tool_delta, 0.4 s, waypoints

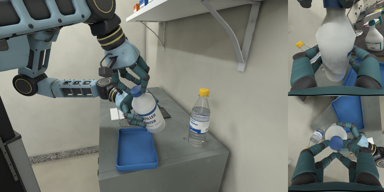R -18 135 413, 37 87 34, -90 24 37, 25, tips 19 -20 130, 19 21 131, -19 5 130, -19 -5 130. L 14 232 433, 76 15 -64, -61 50 -61, 58, tips 18 36 131, 19 -38 131, -19 -39 131, -19 38 131. Camera 387, 0 38 93, 100 0 0

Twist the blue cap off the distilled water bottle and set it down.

R510516498500500373485t500526487i500459475m500465470r500535470 L500499499500500499485t501472492i500544484m500545484r500455483
